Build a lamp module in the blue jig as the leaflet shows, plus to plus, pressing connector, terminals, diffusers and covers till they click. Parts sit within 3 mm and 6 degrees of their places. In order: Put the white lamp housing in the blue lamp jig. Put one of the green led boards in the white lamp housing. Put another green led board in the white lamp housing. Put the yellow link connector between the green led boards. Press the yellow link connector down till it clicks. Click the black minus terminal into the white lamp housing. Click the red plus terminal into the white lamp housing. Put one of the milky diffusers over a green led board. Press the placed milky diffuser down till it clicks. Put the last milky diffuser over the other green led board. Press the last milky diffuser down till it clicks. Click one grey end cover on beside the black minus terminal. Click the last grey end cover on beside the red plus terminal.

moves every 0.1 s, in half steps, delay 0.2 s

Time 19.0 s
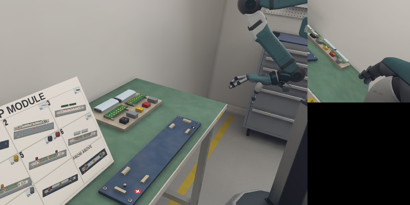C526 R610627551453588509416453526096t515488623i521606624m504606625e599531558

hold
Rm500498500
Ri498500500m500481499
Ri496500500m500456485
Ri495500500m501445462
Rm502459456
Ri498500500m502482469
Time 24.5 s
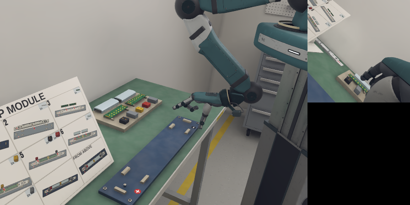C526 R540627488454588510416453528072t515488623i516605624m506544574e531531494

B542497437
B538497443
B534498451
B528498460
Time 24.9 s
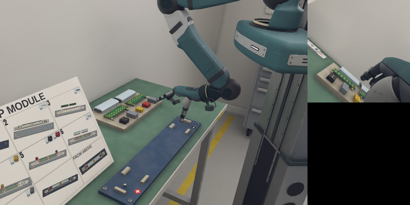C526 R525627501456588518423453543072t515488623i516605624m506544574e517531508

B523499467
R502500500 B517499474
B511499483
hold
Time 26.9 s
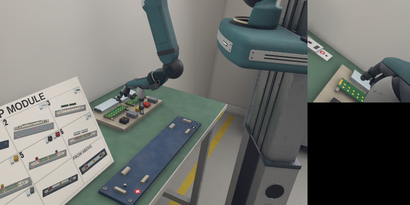C526 R484631508481598497415485551072t515488623i516606624m506544574e500501508

R393520526485502473500
R395518526485502473500
R395514509485500473500
R397508488485498473500
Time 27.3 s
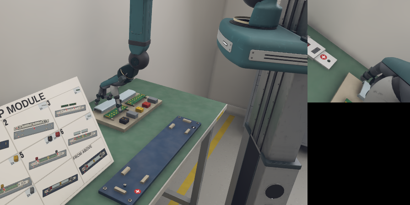C526 R460636512503599485415510551072t515488623i516606624m506544574e499495504

R417498452487496474500
R440490423488494478500
R465484406492492484500
R480482402493492489500
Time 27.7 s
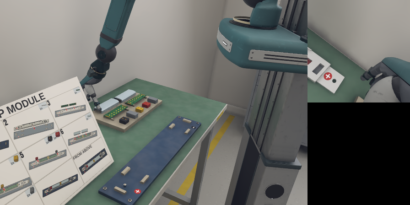C526 R445637506519595477417528548072t515488623i516606624m506544574e497498499

R493484417496492493500
R498488438497494495500
R499494465
hold
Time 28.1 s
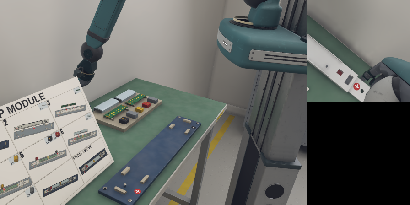C526 R441633489528592474417537542072t515488623i516606624m506544574e494497488

hold
hold
R496522499
R491542498
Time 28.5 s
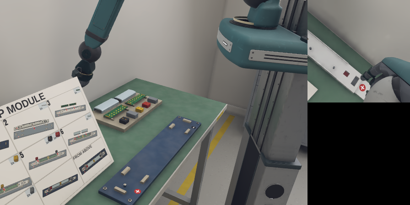C526 R441633486528592474417537541072t515488623i516606624m506544574e494497485

R492546500
R494536500
R498528501
R499522502
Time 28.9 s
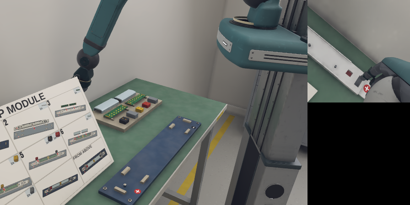C526 R440641485529592474417538541072t515488623i516606624m506544574e493505485

R490512511
R482504517
R477500523
R476500525502500501500
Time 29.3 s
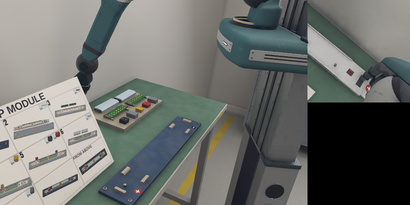C526 R438644487529592474417538541072t515488623i516605624m506544574e493508486

R476500525
R478500526
R495500535502500499500
R512500544
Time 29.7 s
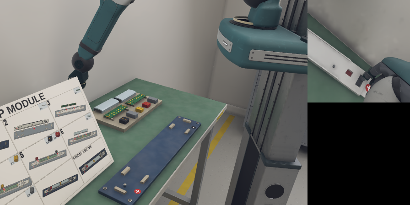C526 R433644491528592474417537541072t515488623i516605624m506544574e493511488

R524500554502500499500i499501500
R530500558504500499500
R533500562
R532500560504502499500
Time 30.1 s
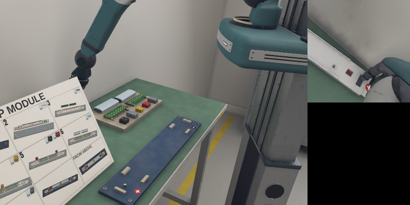C526 R437644502529593476417537542071t515488623i515605624m506544574e494511494

R531500556
R525498549t500505501i500494501
R516488529502500499500t500512501i500487501
R504476509t500513501
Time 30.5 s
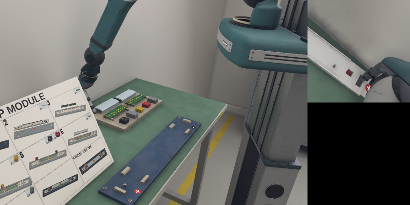C526 R443644513529593478418536544069t515489623i515602625m506544574e496509501

R488466487502500506500t500507501i500498500
R475462467501500512500t501524500i501481500m500500498
R457476441501500520500t500509500i500492500m500500499
R444492422501498527500t501522499i501477498m500500498
